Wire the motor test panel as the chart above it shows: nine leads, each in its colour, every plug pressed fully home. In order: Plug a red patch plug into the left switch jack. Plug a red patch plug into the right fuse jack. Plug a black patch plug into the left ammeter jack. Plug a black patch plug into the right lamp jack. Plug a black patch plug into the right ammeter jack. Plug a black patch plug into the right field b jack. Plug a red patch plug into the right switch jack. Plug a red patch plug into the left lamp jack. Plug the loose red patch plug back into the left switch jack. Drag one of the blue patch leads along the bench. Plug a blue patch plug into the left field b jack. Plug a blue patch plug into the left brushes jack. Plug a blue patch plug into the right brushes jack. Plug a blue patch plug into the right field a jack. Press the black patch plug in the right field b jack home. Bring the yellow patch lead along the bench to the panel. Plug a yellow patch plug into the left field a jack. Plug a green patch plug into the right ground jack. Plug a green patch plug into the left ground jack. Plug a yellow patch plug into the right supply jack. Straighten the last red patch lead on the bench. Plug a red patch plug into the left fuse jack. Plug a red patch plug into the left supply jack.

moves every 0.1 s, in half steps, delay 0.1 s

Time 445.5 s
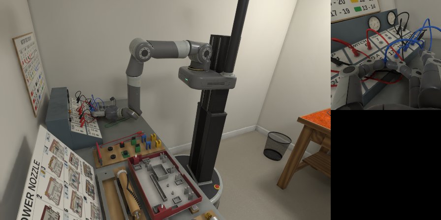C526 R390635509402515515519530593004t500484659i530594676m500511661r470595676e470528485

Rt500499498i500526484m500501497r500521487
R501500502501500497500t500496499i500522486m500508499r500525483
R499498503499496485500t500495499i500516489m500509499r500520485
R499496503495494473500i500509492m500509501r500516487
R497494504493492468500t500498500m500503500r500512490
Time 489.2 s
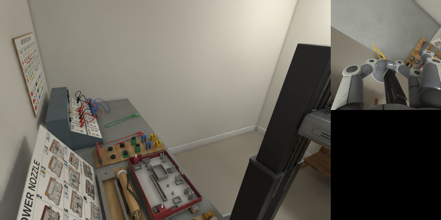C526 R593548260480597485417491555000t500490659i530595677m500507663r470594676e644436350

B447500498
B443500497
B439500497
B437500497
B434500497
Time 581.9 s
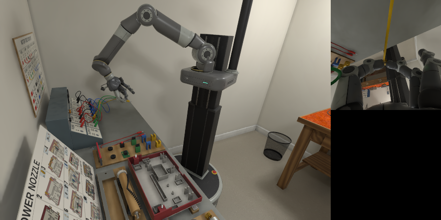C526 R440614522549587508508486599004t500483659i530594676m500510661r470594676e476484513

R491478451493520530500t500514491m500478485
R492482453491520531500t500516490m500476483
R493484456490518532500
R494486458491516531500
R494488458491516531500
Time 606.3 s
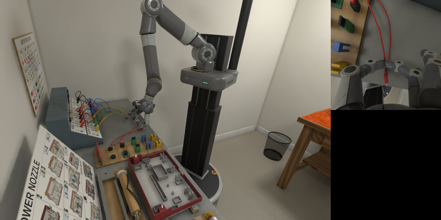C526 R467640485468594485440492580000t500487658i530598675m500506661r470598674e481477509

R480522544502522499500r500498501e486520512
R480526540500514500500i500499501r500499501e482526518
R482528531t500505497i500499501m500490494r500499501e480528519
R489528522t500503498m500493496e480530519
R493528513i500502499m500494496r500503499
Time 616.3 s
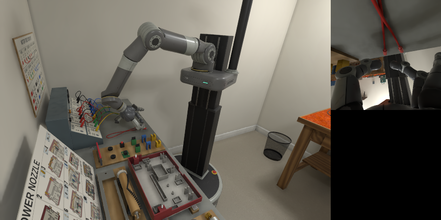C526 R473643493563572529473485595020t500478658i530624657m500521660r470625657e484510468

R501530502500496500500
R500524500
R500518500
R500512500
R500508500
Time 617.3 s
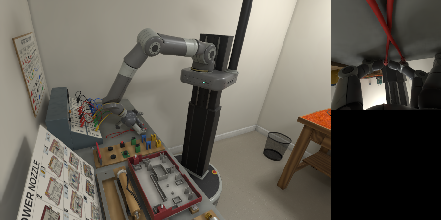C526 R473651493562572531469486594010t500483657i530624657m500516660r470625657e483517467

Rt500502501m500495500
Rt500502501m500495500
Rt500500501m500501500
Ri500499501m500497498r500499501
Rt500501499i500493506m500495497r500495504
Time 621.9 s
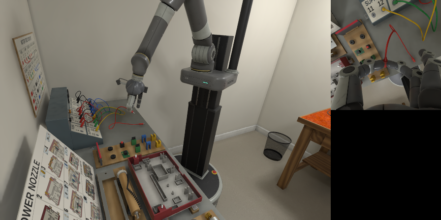C526 R457605467476597494504507600004t500484658i530595676m500512661r470595676e523453480

R476482474487514531500t500510494i500499500m500483490
R471482474487514531500t500509494i500499500m500486491
R468482469488516533500t500510494m500483490e483508506
R468486467489518531500t500511493i500501500m500481488r500501500
R464490465490518530500t500513492m500479487
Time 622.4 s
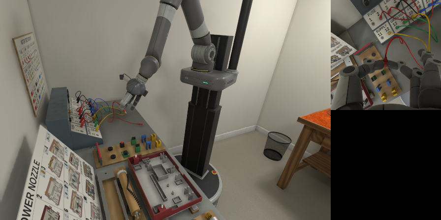C526 R449600460446584489514521597004t500484658i530593677m500512661r470593676e518451489

R457496468492520529500t500514491m500477485
R453500470496524527500
R451506469498526528500
R451512469500526527500
R448518473504528525500
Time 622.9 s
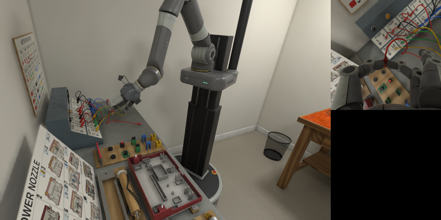C526 R437599452425566498527532591004t500484658i530594677m500512661r470595676e515461475

R445524476507528523500
R447532475509528522500
R446538478511528521500
R445546481513528520500
R446550483514528518500
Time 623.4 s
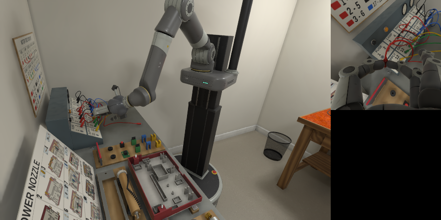C526 R422606446416549524543534584004t500484658i530594677m500512661r470594676e513482455

R453554483512524514500
R460552487511518512500t500513492m500479486
R469544491t500513491m500478485e478580489
R478534491t500513492i500499500m500479486r500499500e480546501
R487518496t500513491m500478485
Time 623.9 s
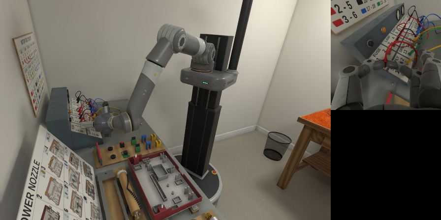C526 R410619442418535545555532577004t500484658i530594677m500512661r470594676e507511446

Rt500510494i500499500m500483489
R502500499500500500500t500509495m500484490r500499500
Rt500507496m500487492
Rr500501500
R497500499501502502500i500501500m500487493
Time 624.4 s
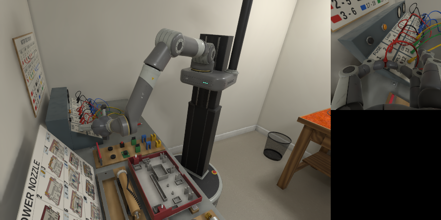C526 R408621442417535545555532577004t500484658i530593677m500511661r470593677e506514446

R493500499505512506500
R489500497509524509500
R487502493511528512500t500508496m500486492
R489502497513528512500
R496502500508518507500t500510495m500484490
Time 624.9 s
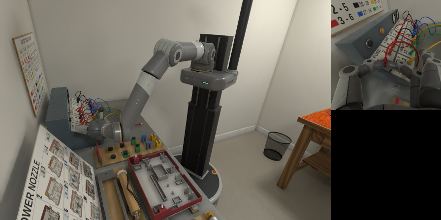C526 R406621441423527558564532570004t500484658i530594677m500511661r470594676e505527445

Rt500509495m500486491
R500498500t500508496m500488493
hold
hold
hold
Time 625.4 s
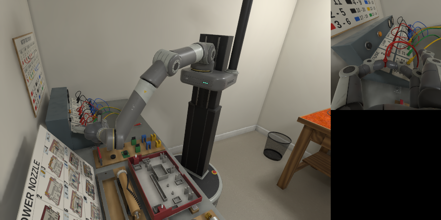C526 R406621441427522565569531566004t500484659i530594677m500511662r470594676e504535446

hold
R496494509
R490492516
R489494517
R490500512
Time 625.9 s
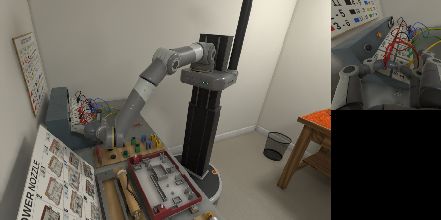C526 R404620443427522565568531566004t500484659i530594677m500511662r470594676e503534446

R491506505
R493508499
R495508498
R497508499
R497508499
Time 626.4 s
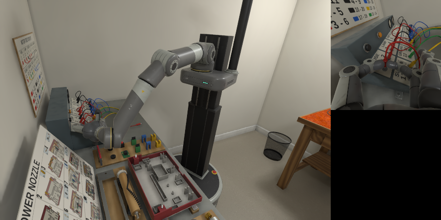C526 R402622444427522565569531566004t500484659i530594677m500511662r470594676e502536447

R497506499
hold
Rt500509495m500485491
Rt500511493m500483489
Rt500512493m500481488
Rt500515491i500501499m500476484r500501500
R500506500t500519488m500471479
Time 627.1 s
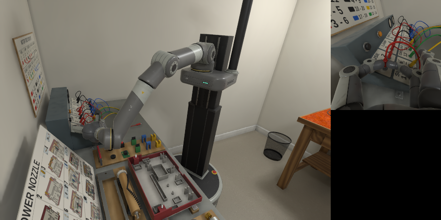C526 R402623444427522565568531566004t500484659i530594677m500511661r470594676e502537447

R501510502t500519487m500471478
R502514504m500470478
R502516504t500520487r500499500
R500516504
R500516504
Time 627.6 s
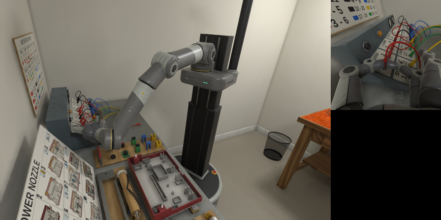C526 R402623444427522565568532566004t500484659i530595676m500511662r470595676e502538447

hold
hold
hold
R500510504
hold
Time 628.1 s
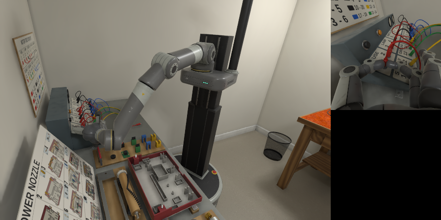C526 R402624444427522565568532566004t500485659i530595676m500511663r470594676e502539448

hold
R501506506i500499501m500469475
R502504508
R501504506
R500506504
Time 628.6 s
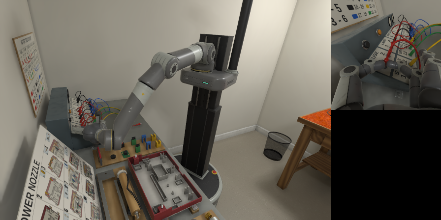C526 R402624444427522565568532566003t500486658i530595676m500512664r470594676e502538447

R500508504
R499510503
hold
R500510504
hold
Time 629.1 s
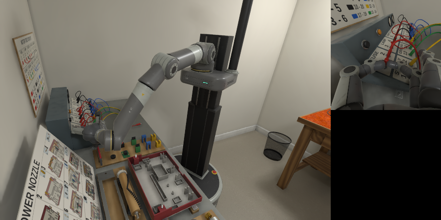C526 R402625444427522565568532566003t500486657i530595676m500512664r470594676e502539448

hold
R500506504m500468476
R503504505t500513492i500507497m500475480r500506497
R503502505t500503497i500517491m500490490r500513493
R503502505499500498500t500495500i500523486m500504495r500521488
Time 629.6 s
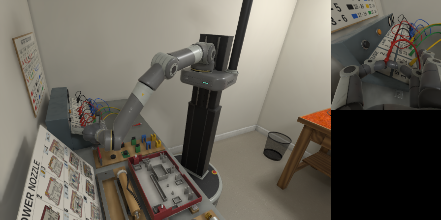C526 R402625444427522565568532566003t500486657i530595676m500512664r470595676e502539448

R501500506487500493500t500493501i500519487m500506496r500518489
R499496507475498486500t500493502i500514490m500507498r500516489
R498494505471498483500i500510492m500505500r500512490
R502494504469498482500t500498501m500502501
R501494502469498482500t500501500m500500501
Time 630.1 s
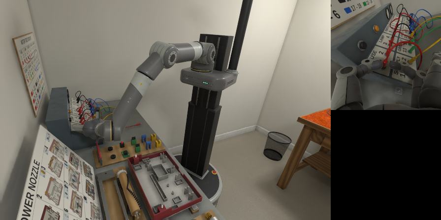C526 R402625445429537559570536562016t500479658i530622660m500518659r470620661e499525449

R501492502469496482500t500501500
R500494504469498482500m500499500r500501500
R500494504469498482500
R498494505469498482500
R498494505469498482500
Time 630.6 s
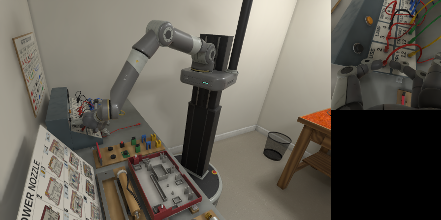C526 R402624446436564542575541552016t500480658i530625657m500518660r470625656e494504459

R498494505469496482500
R498494505469496482500
R500494504469498482500
R500494504471498483500
R499496503483498489500
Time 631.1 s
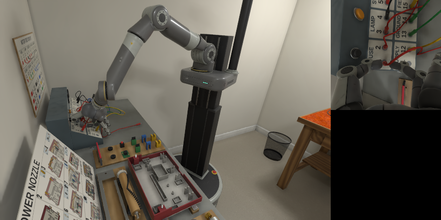C526 R403623446446582519580543541016t500480658i530625657m500518660r470625657e488490474

R498498501494498496500
R499500498
hold
hold
hold
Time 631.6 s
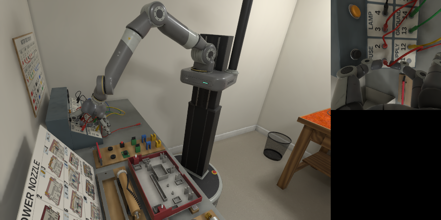C526 R403622446450586512582542539016t500480658i530625657m500518660r470625657e486488480

Rt500504500m500496500
Rt500505500m500495500
Rm500495500
Rt500504500m500495500
Rt500504500m500495500
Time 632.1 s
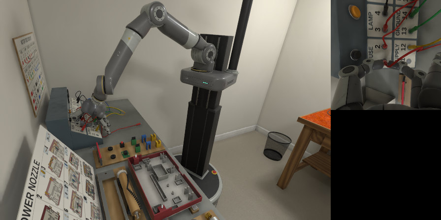C526 R402622446450586512582542539008t500483658i530625657m500514660r470625657e486488480

Rt500501500m500495500
Rt500506496i500498502m500489494r500498502
R500502500t500513491i500495505m500479486r500495505
Rt500519487i500491508m500472479r500492507
Ri500491507r500492507
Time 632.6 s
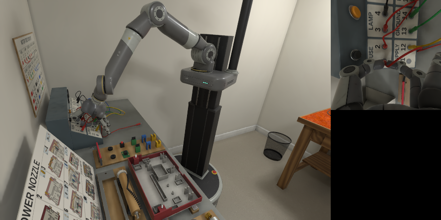C526 R402622446450586512582542539004t500484659i530623658m500512661r470623658e486488480

Ri500492506m500471479r500492506
R499506498t500519487i500492506r500491506
R496510497i500492505r500493505
R494516496i500492505r500492505
R491522496i500494504r500492505
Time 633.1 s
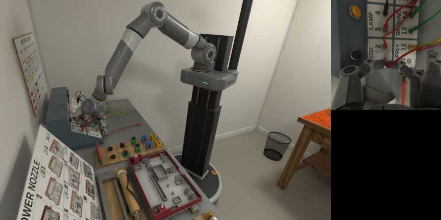C526 R402622446450586512582543539004t500485659i530611668m500512661r470610668e486488480

R491524496i500493504
R491524496r500495503
R494518496i500497502r500496502
Ri500497501
hold
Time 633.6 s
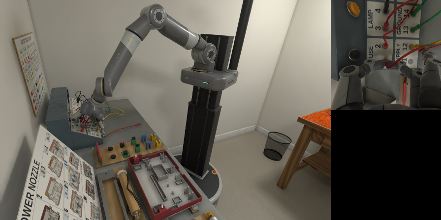C526 R401624445450586512582543539004t500485658i530601674m500512661r470602674e485490479

Ri500499500r500498501
Ri500497501r500497501
hold
Rt500518489i500497501r500499500
R497510499t500512492i500506497m500478485r500507496
R501502502t500501497i500518489m500494494r500517490
R503500501t500493501i500522487m500506499r500521486
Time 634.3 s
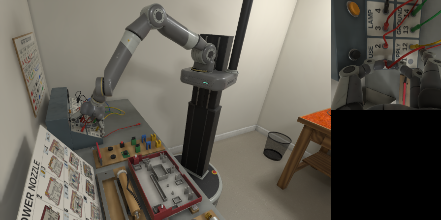C526 R401624445450586512582543539004t500485658i530599674m500512661r470600674e485490479

R504498500t500492501i500519487m500509499r500516489
R509494491t500492501i500513490m500510501r500513490
R513494482t500496500m500506501
R518490473m500502500r500506496
R525482469i500505496
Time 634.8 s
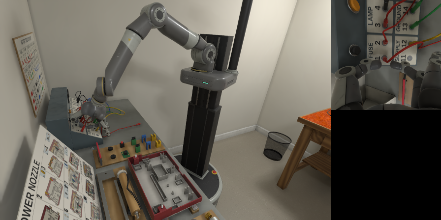C526 R404623443450586512582542539021t500477658i530621661m500521660r470623658e486489478

R531470473i500505496m500499500
R535460480t500501500i500503497
R541442497504498500500
R547428512508494498500i500501499
R555424528513488498500i500503497
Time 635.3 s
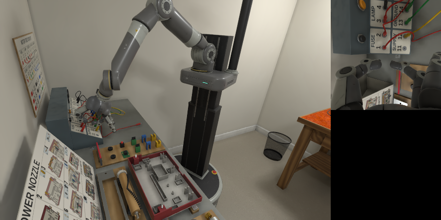C526 R413611438450585513581542541019t500478658i530622659m500520660r470625657e493480477

R558430542519484497500
R560440552522480495500e539436541
R563448558523478493500
R561460563523476493500
R560474564522476491500
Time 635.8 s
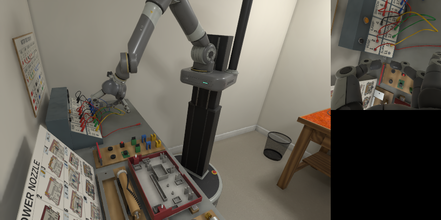C526 R430594451449584518572530562019t500478658i530622659m500520660r470625657e505461487

R555488564523474488500
R550498562522474486500
R544506560520474486500
R543512559519474484500
R539518554517474485500
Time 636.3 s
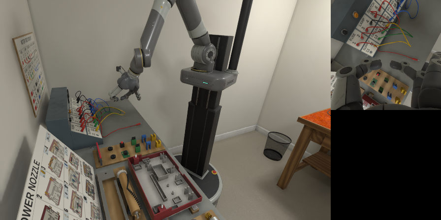C526 R445592469453586522555509583019t500478658i530622659m500520660r470625657e512452496

R535522552514472484500
R533528551513472482500
R530532550513472482500e482502523
R527534549513472482500e480504522
R525536545511472483500e479508520
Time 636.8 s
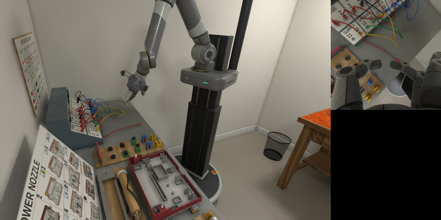C526 R454599483461589522530489595019t500478658i530622659m500520660r470625657e511450502

R525538544509472482500
R524540542507472483500
R521544541507472483500
R520544539506472481500
R517546538506472481500
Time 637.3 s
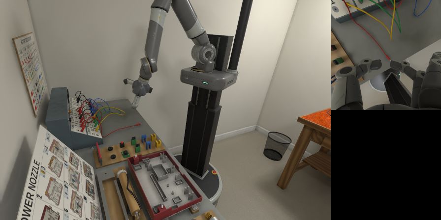C526 R461611495470593521500479598019t500478658i530622659m500520660r470625657e505453507

R516546537504470482500
R516548535503470480500
R515548533502470481500
R512548532501472484500
R510546529501472484500e460536527
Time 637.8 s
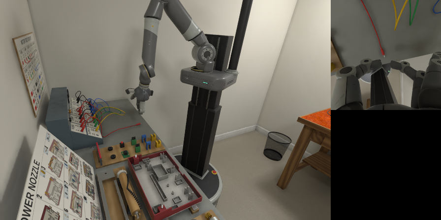C526 R465624505482597517468478592019t500478658i530622659m500520660r470625657e494461512

R508540520502474486500e466532526
R506530515501478488500
R505522509500484491500
R503516505499490494500
R501510502498494496500
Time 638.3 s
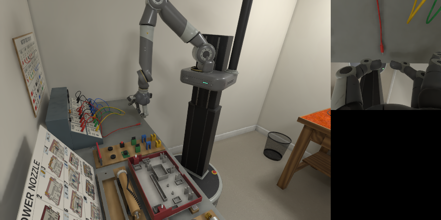C526 R467634509490598515447482583019t500478658i530622659m500520660r470625657e486469518

R498502501
hold
hold
R492522493
R482544487502498499500
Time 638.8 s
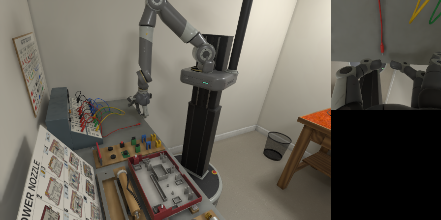C526 R467635509490599514446483582019t500478658i530622659m500520660r470625657e485470519

R479554486502496499500
R480550488
R489540492501498502500e474542498
R495530498e479532504
R498524501e486522503
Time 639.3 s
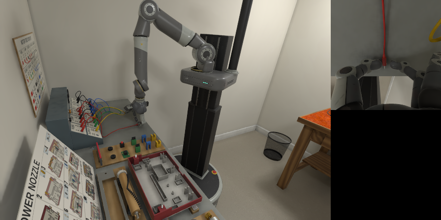C526 R463648506491598515444482581019t500478658i530622659m500520660r470625657e476483515

R499518498
R500512500
R500508500
Rt500499501
Rt500503501i500503497m500495500
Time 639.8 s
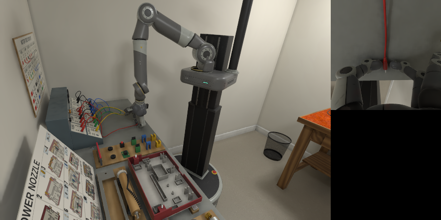C526 R462651506490598514444483581018t500479656i530622659m500520660r470625657e474487515

hold
Rm500495500
Rt500503501i500503497m500495500
Rt500503501m500495500
Rm500495500
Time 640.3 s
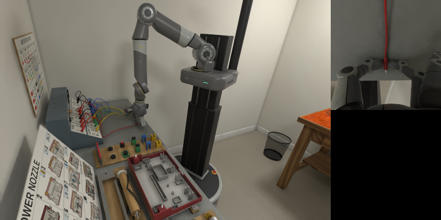C526 R463651506491599514444483581009t500482657i530621660m500514660r470625657e474487516

Rt500503501m500499500
Rt500499501m500498499
Rt500501500i500501499m500496497r500496504
Ri500497503m500495497r500493506
R499500503i500494505m500494497r500493506
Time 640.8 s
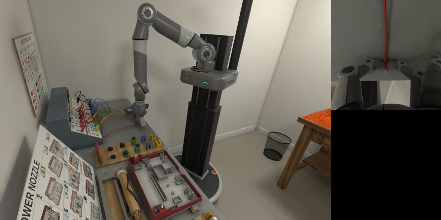C526 R462652506490598514444483581005t500483656i530620661m500512660r470623658e474487516

R499492503i500494505m500495498r500492506
R500484500t500502499i500494504r500492506
R502480499t500503499i500496503r500492506
R502482499i500497502r500492505
Ri500495503r500494504
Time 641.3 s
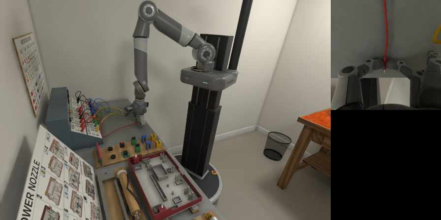C526 R463648506490598515444482581005t500483657i530612667m500511660r470612668e476484515

Ri500497502
Ri500497502r500495503
Ri500497502r500497502
R503498496500502500500t500505497i500498501m500493497
R509494487500504500500t500506497i500498501m500491496r500497501
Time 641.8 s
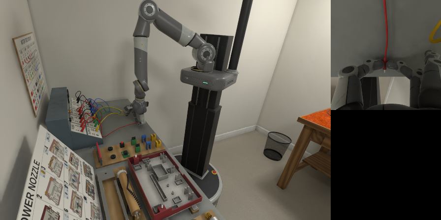C526 R463648506490598515444482581004t500483657i530607671m500511660r470604672e476483515

R519492475500508500500i500497502
R527494464500512500500i500495502r500497501
R530498458500514500500t500507496r500495502e504502473
R531504455500514500500i500497501m500491495r500494503
R529510460500512500500i500495502
